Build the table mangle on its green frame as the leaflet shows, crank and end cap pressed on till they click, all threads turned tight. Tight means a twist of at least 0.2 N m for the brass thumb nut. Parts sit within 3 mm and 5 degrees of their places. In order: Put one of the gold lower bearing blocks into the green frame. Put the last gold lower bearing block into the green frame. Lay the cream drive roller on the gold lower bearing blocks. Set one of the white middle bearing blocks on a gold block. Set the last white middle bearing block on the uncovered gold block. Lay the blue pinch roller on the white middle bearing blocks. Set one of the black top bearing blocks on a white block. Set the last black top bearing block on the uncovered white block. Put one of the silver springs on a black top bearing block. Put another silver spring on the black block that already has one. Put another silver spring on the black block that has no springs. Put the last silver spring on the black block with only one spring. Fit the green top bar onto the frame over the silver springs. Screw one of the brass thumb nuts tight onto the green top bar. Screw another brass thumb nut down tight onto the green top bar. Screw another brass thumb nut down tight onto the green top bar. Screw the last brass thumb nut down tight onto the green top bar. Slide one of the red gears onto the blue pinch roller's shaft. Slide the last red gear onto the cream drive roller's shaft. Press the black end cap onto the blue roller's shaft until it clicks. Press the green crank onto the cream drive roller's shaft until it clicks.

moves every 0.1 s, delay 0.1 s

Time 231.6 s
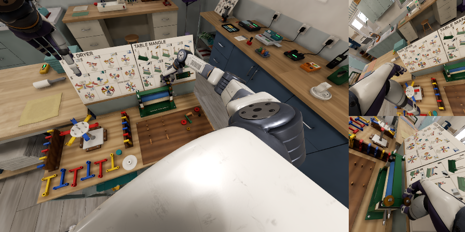C557 R490643412500600499401500515017t516531624i523561624m506565624r490541563l479539557e559588345 L421553335500600500562500421096t515512623i521394624m504394625r487393622l472396602e385527252 E461557

R498499501501515500500t502526490l501501498
R499499501500516500500i499490497r500500497l500500498
R499500502500516500500r500500497l500500498
R499500503500517500500m498486494l500500498
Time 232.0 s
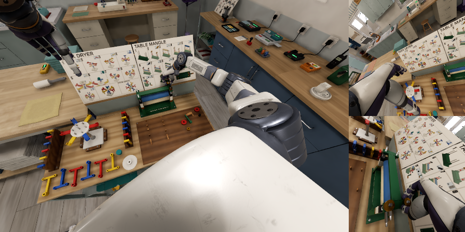C557 R490643412500600500406500533016t513531624i523560624m507565625r490541560l479540554e564588345 L421553336500600500562500421096t515512623i521394624m504394625r487393622l472396602e385527253 E461557

R499500503500517500500i499492497r500501497l500501498
R500500503501517500500
R500500504501517500500t509527489m499485493l500501498
R500499504500516500500r499501498
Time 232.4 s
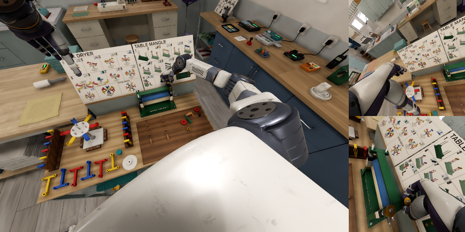C557 R490643413500600500416500555015t510531624i524559624m505565625r490541557l479541552e567588343 L421553336500600500562500421096t515512623i521394624m504394625r487393622l472396602e386527253 E461557

R500499504500517500500
R500499504501517500500t513527490r499501499
R500499504501512500500
R500499503500506501500
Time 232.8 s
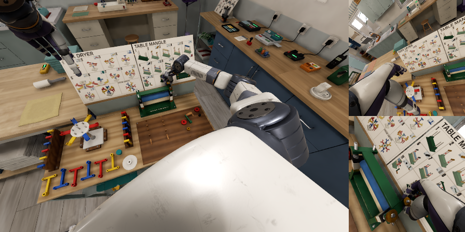C557 R490643413501600500431501572014t507531623i525559624m505563624r490542556l478541551e569588343 L421553336500600500562500421096t515512623i521394624m504394625r487393622l472396602e386527253 E461557

R500499503500503501500t516527489i497492497m500488495r500501500
hold
Rt518528489
hold
R501499503500506500500t519528489
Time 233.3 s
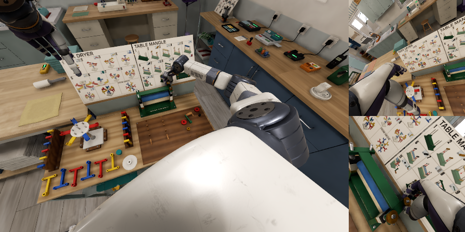C557 R490643413500600500432500573014t507532623i524559624m505563624r490543556l478541551e569588342 L421553336500600500562500421096t515512623i521394624m504394625r487393622l472396602e386527253 E461557

R501499503500514500500
R501499503501519501500t521528488i497490496
R501499503501520501500
R501499503500515500500
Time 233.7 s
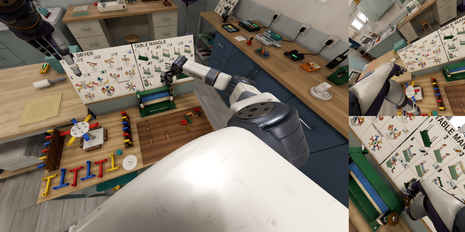C557 R490643413500600500445500584014t505532623i525560624m505562624r490543556l478541551e568590342 L421553336500600500562500421096t515512623i521394624m504394625r487393622l472396602e386527253 E461557

hold
Ri496488496
hold
Rt519526490i496489496m500491496
Rt511512497i498495498m500496498
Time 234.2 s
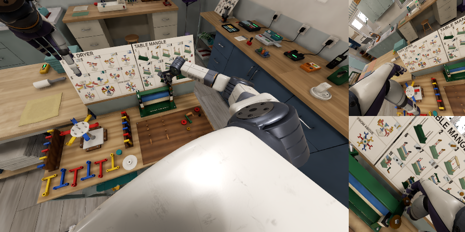C557 R490644413500600500452500588013t504532622i525559624m505562624r490543556l478541551e568590342 L421553336500600500562500421096t515512623i521394624m504394625r487393622l472396602e386527253 E461557

Rt500499500i500501500m500501500
Rt500497500i500503500m500503500
Rt501495500i501506500m500504500
Rt505493501i500507501m500506501r500499502l500499502
Rt508494501i499507501m501503501r500500504l500498505
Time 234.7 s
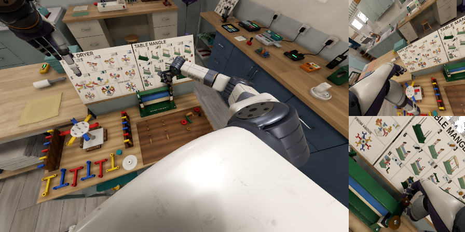C557 R490643414500600500453500588019t504529622i525562624m505565624r490543556l478541551e568590342 L421553336500600500562500421096t515512623i521394624m504394625r487393622l472396602e386527253 E461557

Rt508497502i498504501m501502501r500499504l500499504
Rt507500501r500497504
R498500498500488500500t508501501r500498504l501499503e504493502
R496500496499471500500t509501501r500499505
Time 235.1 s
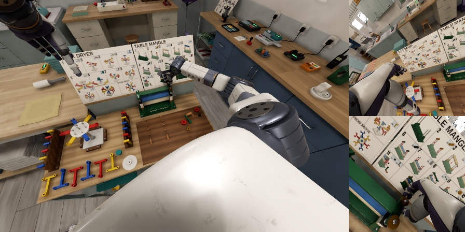C557 R490643414501600500452500588029t508524624i524568625m506568625r490541561l478540555e568589342 L421553335500600500562500421096t515512623i521394624m504394625r487393622l472396602e385527252 E461557

R496500496499462501500t510501500l501499503
R498500498500462501500t510501500r500500502e498491506
R499500499500462501500r500500501l500500502
R500500500500460500500t506502500
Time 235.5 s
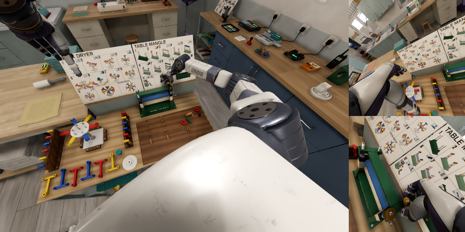C557 R490643413501600500414500552029t517524624i524568625m506568625r490540565l479539558e567585344 L421553335500600500562500421096t515512623i521394624m504394625r487393622l472396602e385527252 E461557

R500500499500463501500
R500500499500478501500t499501500
Rt495500500
Rt494499500
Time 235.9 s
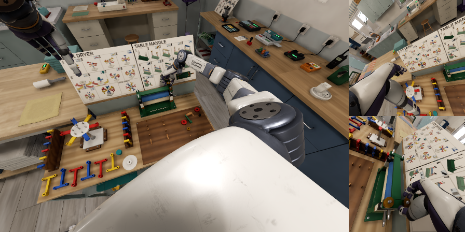C557 R490643412499600500401500514028t521525624i524568625m506568625r490540566l478539560e561586346 L421553335500600500562500421096t515512623i521394624m504394625r487393622l472396602e386527252 E461557

hold
hold
Rt500502500i500498500m500499500
Rt500509500i500491500m500492500
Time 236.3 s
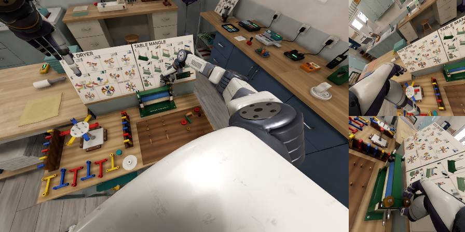C557 R490643413500600500401500513028t515525624i524568625m506568625r490540566l478539560e560586346 L421553336500600500562500421096t515512623i521394624m504394625r487393622l472396602e385527253 E461557

Rt501508498i500497499m500497499r500500499l501501499
Rt500499500i500495500m500496500r500500501l501500500
Ri500495500m500501500
Ri500497500r500500501
